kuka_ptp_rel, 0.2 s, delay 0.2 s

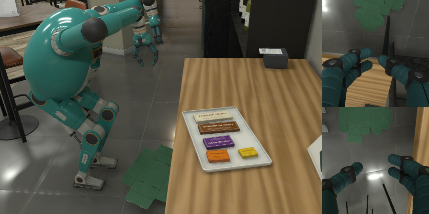R joints 139 75 -86 124 101 -85 79, 460 -150 894, 18 -2 -98, 98 -1 18, 40, tips 0 -29 146, 12 28 147, -12 28 147. L joints 109 75 -50 127 93 -92 -10, 469 151 895, 26 -14 -96, -1 99 -14, 8, tips 0 13 145, 12 -12 147, -12 -12 147. Torso joints 309. Base. Camera 782 -1567 1487, -16 85 -50, 99 17 -3

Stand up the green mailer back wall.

R: PTP_REL {A1 0.09, A2 -0.08, A3 0.03, A4 0.08, A5 0.03, A6 -0.06, A7 0.17}
R: GRIP(39.6)
L: PTP_REL {A1 -0.05, A2 0.18, A3 0.09, A4 0.16, A5 0.07, A6 0.06, A7 0.00}
L: GRIP(7.9)
SET_base({forward -3.8, left 3.4, turn_left -0.07})
